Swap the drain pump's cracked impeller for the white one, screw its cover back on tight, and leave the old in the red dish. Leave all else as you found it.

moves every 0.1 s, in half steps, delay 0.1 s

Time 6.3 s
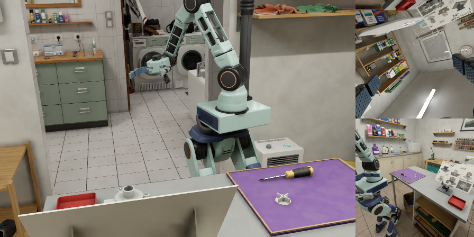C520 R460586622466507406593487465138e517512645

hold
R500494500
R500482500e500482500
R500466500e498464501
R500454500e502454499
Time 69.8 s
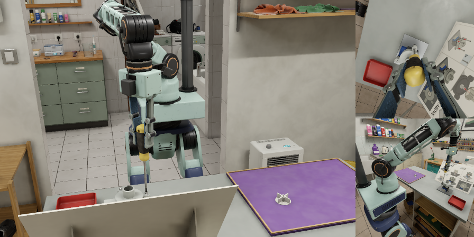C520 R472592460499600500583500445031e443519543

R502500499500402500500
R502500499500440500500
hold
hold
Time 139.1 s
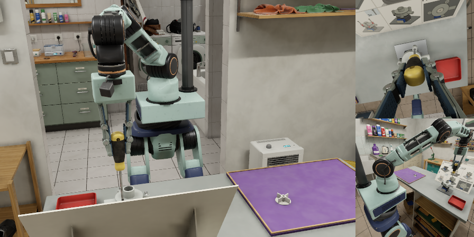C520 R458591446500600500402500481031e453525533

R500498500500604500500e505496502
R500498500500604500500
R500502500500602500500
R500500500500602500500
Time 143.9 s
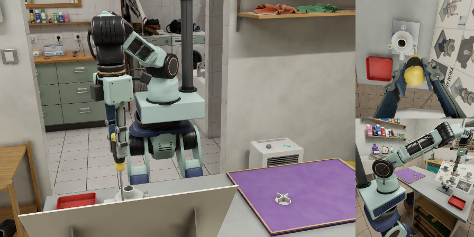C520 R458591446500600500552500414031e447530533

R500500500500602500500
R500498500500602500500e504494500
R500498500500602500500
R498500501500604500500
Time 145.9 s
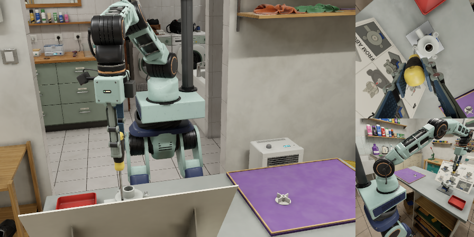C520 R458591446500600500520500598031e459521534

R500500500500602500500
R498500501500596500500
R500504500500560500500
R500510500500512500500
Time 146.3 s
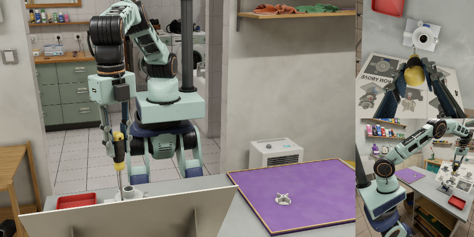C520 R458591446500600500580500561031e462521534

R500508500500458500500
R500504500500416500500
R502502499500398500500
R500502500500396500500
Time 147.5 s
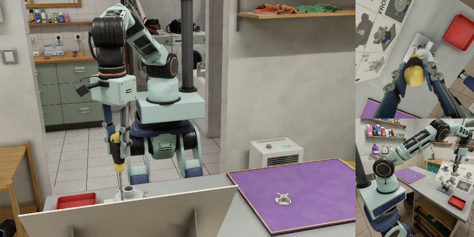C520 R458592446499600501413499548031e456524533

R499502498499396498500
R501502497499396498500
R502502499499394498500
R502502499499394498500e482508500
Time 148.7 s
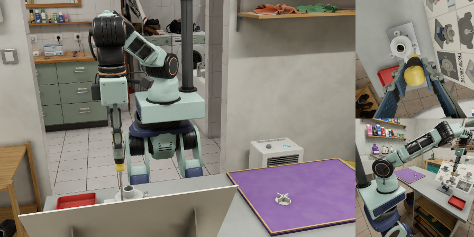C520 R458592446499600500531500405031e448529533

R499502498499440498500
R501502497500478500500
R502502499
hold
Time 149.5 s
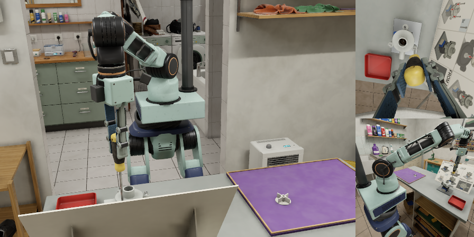C520 R458592446500600500559500419031e447530533

R500496500500586500500e504498500
R498500501500600500500
R500500500500602500500
R501498502500604500500
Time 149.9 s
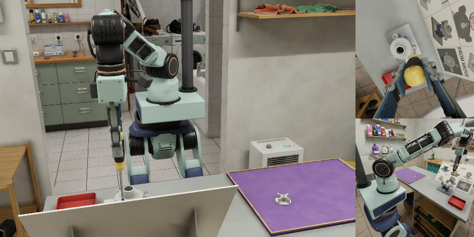C520 R458591446500600500498500400031e448529533

R502498499500602500500
R500500500500602500500e508496498
R500500500500602500500
R500500500500604500500
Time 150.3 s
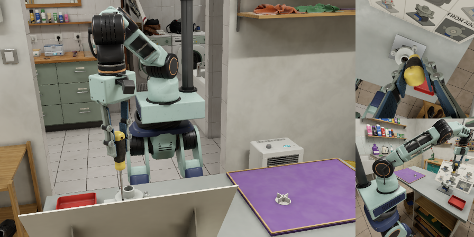C520 R458591446500600500428500430031e451527533

R502498499500604500500
R500500500500602500500
R500500500500602500500e504496500
R498498501500602500500
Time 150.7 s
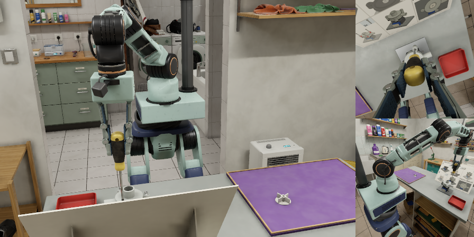C520 R458591446499600500400499501031e454525533

R498500501500604500500
R500500500500602500500
R502498499500604500500
R500498500500604500500
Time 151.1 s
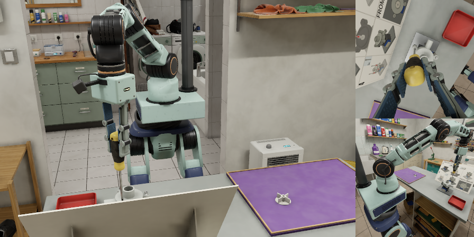C520 R458591446500600500430500571031e455524533

R500500500500602500500
R500500500498602501500e506492504
R500500500498604501500
R501500502500602500500
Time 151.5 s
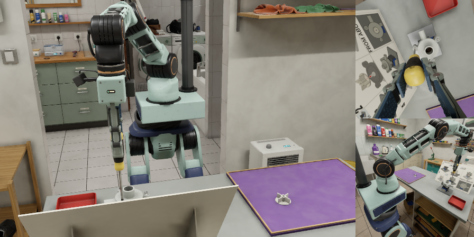C520 R458591446500600500501500600031e458522533

R500500500500602500500
R499498498500604500500
R500500500500596500500
R500504500500560500500
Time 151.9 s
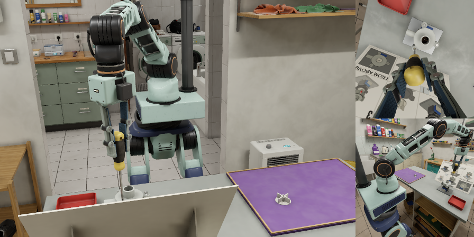C520 R458591446500600500571500571031e461521533

R501510502500512500500
R498506501500456500500e487502502
R500502500500412500500
R500502500500394500500
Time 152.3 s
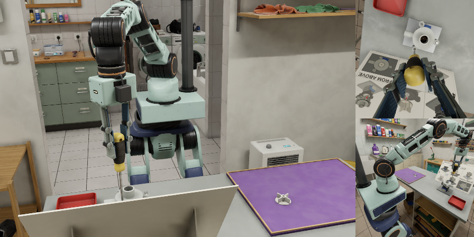C520 R458592446500600500565500576031e461521534

R500502500499392498500
R499502498500392500500
R499502498500392500500e481510498
R499502498499390498500
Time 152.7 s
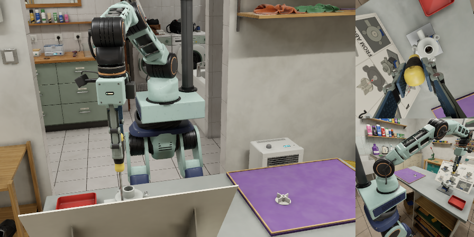C520 R458592446500600500490500599031e459522533

R499502498499390498500
R499502498499392498500
R502502499500390500500
R502502499499388498500e480508501
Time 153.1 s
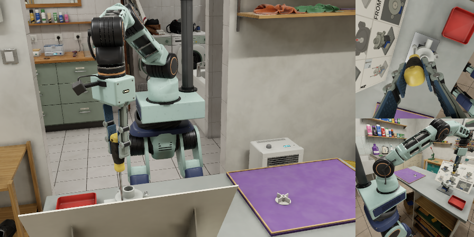C520 R458592446500600501420499560031e456524533

R500502500499390498500
R499502498499392498500
R499502498499392498500
R502502499499390498500
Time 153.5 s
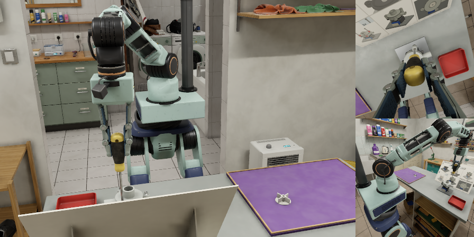C520 R458592446500600500402500481031e453525533

R502502499499390498500e482510500
R502502499499390498500
R499502498499390498500
R500502500499392498500
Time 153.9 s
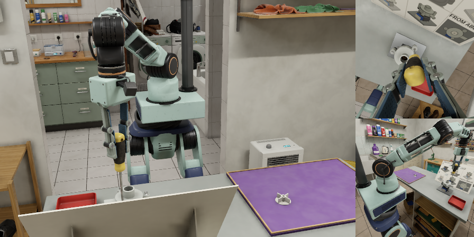C520 R458592446499600500448500414031e450527533

R502502499499392498500
R502502499500390500500e487514497
R501500497500390500500
R499500498499392498500
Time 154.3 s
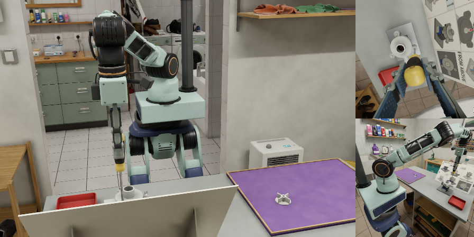C520 R458592446499600500528500404031e448529533

R500500500499392498500
R500500500499390498500
R502500499500398500500e489516497
R501500497500438500500
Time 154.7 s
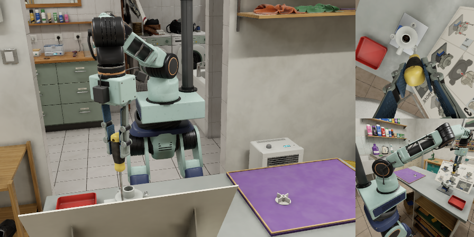C520 R458592446500600500590500456031e446531533

R499500498500478500500
R500500500
hold
R500498500
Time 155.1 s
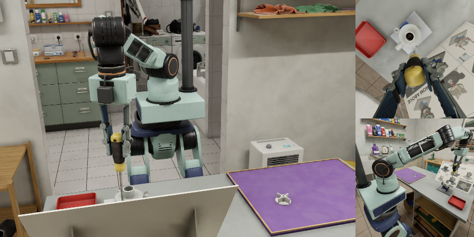C520 R458592446500600500596500473031e445533532

R500490500
R501476502499502498500
R507456510499508498500
R515448521499518498500
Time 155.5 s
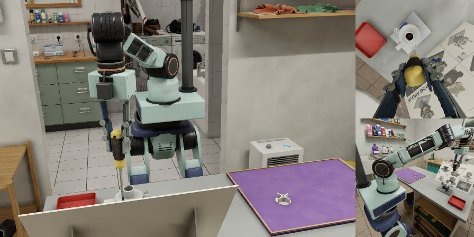C520 R458588446500600500596499471031e446532532

R538472548500532491500
R554504571502544481500
R559524580504546473500
R558532578506544468500
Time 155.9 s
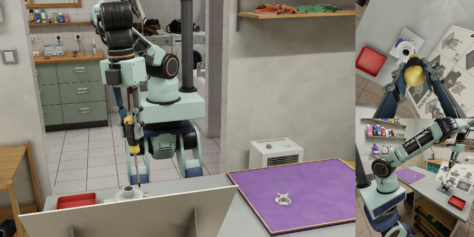C520 R467585458509600498585492448031e440523541

R555538573510542466500e438492559
R554542571511540465500e440502551
R552546568516538465500
R553548565519538466500
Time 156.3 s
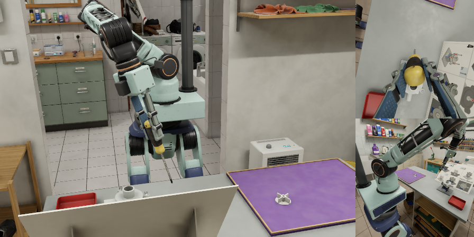C520 R479594473532595498561478424031e427519555

R550552562523536466500
R547556561526534467500
R544562556528532468500
R542566552531532468500
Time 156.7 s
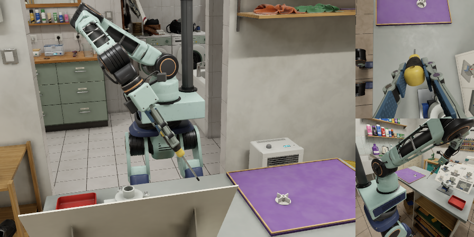C520 R490606487554584501532481407031e417523562

R535572547533528472500
R529578539530524476500
R520574526521516485500
R510562515510508493500
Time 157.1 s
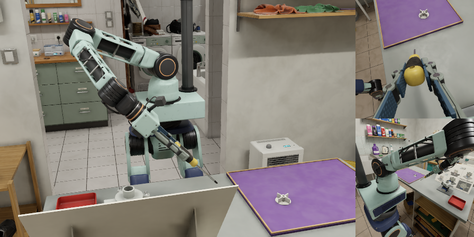C520 R497622496570571507510499401031e409536562

R502548508
R492540502501500502500
R479538497500500504500
R470542498499500507500
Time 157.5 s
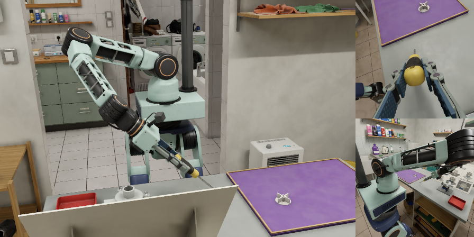C520 R497632497571570507509501400031e407543560

R470548498499500507500
R473552496498500510500
R480554497498500510500
R484552499498500510500
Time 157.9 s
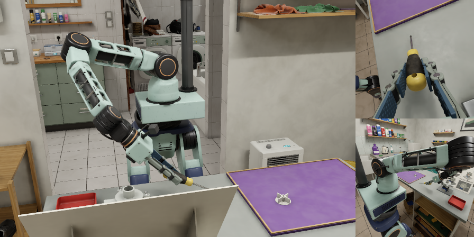C520 R491643497568573507509501400031e406547559

R487546497500500509500
R492538497499500507500e503512489
R495530498499500507500e503508492
R496522500
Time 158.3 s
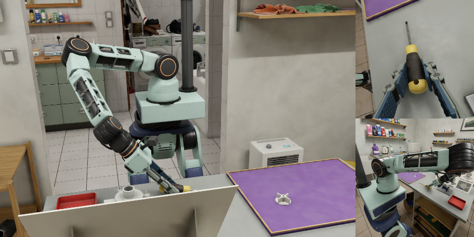C520 R488652497566575507509501400031e407552556

R497512499
hold
hold
hold
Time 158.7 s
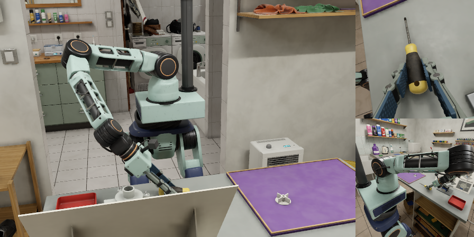C520 R488654496565576507509501400031e407553556

R500502500499500503523
hold
hold
hold
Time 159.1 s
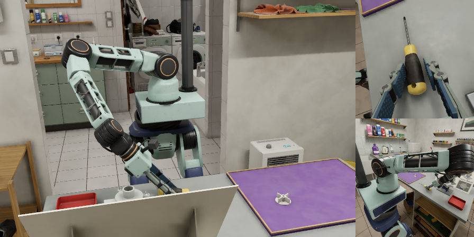C520 R488654496564576507509501400046e407553556

hold
hold
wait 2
R497490499
R492476497501504502500
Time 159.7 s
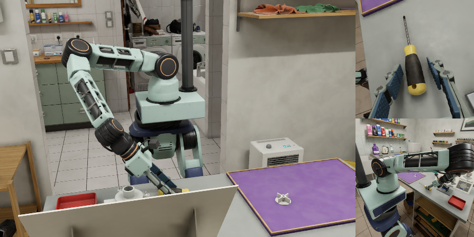C520 R488654496564577507509501400054e407552555

R483456497505514506500
R478442496509528513500
R473434491514540518500
R471430488517550520500
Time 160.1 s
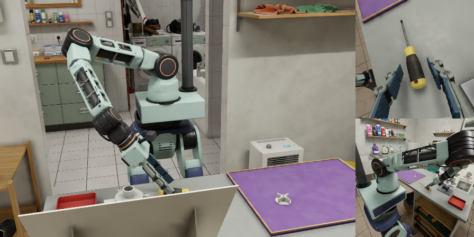C520 R485645496560580502497505400054e409541559

R470430481516554519500
R470432477514556518500
R468436473512556519500
R468438467511556517500
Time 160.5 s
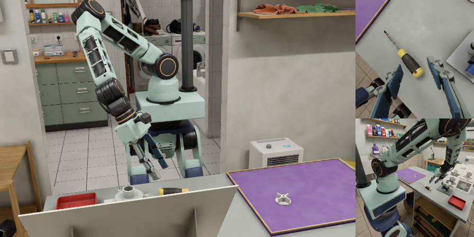C520 R478630492546588490457513411054e421517565

R468440460509558513500
R467444454506560512500
R468452447502560513500
R467462440499560512500
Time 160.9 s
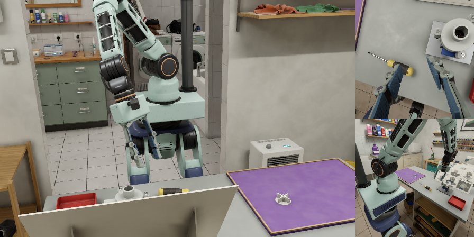C520 R471617484529593479421511439054e438501569

R468472433498562510500
R471486430497560508500
R475508434495558507500
R481526445492554506500
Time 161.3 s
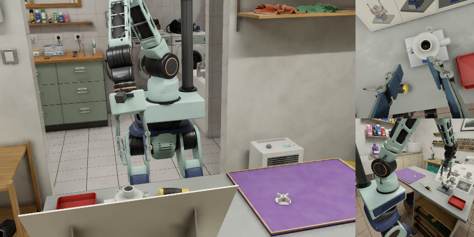C520 R464610470511595469402505481054e452497565

R490530463492540506500
R495526482494526505500
R497516495496514502500
hold
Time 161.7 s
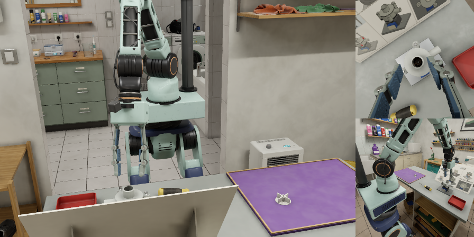C520 R461615461497593464401501512054e462498557

hold
hold
R498512501501498502500
R497524499501496502500
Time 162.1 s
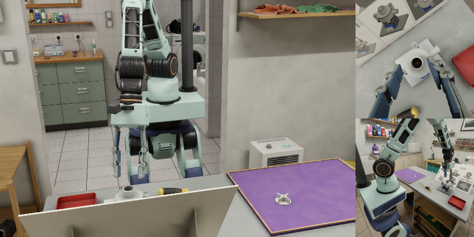C520 R461616461496593463401501514054e463498557

R498540496
R497546495498498501494e490522476
R497542495e491520478
R498528496e498514483
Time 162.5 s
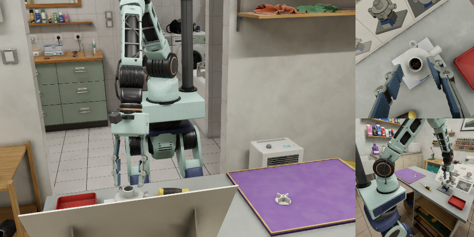C520 R460624460496593463401500511053e462502552

R501512497e502506490
Re501502497
hold
R500500500500500500470
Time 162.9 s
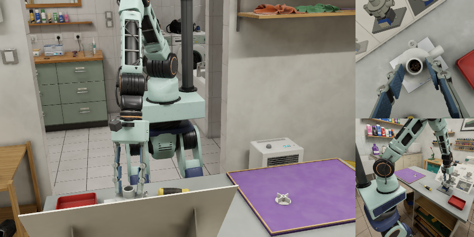C520 R460628459496593463401500511048e461503550

hold
hold
hold
hold
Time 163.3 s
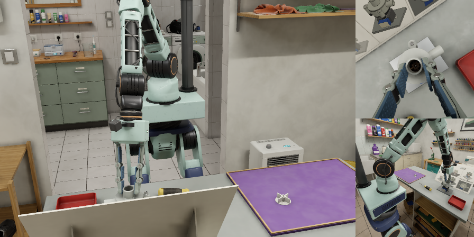C520 R460628459496593463401500511032e461503550

hold
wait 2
R500496500
R500490500
R500486500
